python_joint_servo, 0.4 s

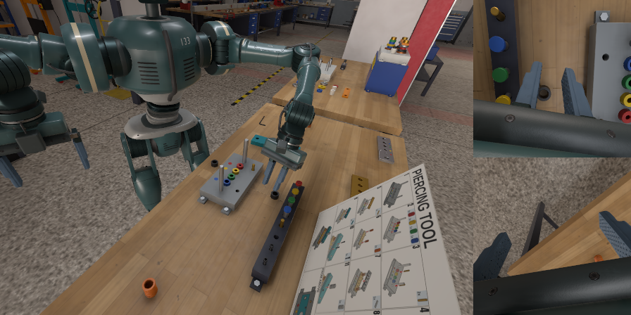R joints -20 108 25 125 106 -84 40, 340 -344 206, -1 -1 -100, -1 100 -1, 110. L joints 93 41 -105 92 -78 58 -27, 519 137 97, 10 -34 -93, -96 -29 1, 26. Torso joints 435. Base. Camera 853 -228 549, -65 46 -61, 54 84 6
right.servo_j([-0.345, 1.878, 0.431, 2.174, 1.847, -1.474, 0.699])
right.gripper.move(0.110)
left.servo_j([1.626, 0.720, -1.837, 1.602, -1.362, 1.010, -0.468])
left.gripper.move(0.026)
torso.move(0.435)
base.move(0.000, 0.000, 0.000)

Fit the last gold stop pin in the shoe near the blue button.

right.servo_j([-0.344, 1.878, 0.432, 2.175, 1.848, -1.474, 0.700])
left.servo_j([1.597, 0.410, -1.822, 1.136, -1.338, 1.109, -0.406])
